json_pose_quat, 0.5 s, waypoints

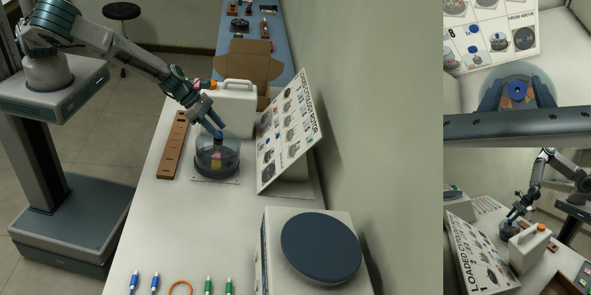R 704 -47 166, 74 -6 -67, -4 -100 5, 46. Base. Camera 903 -927 857, -16 75 -65, 97 25 6
{"arm": {"position": [0.704, -0.047, 0.166], "rotation": [0.029, 0.914, -0.009, 0.405], "gripper": 0.046}, "base": [0.000, 0.000, 0.000]}

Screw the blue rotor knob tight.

{"arm": {"position": [0.703, -0.045, 0.166], "rotation": [0.042, 0.960, 0.196, 0.194]}}
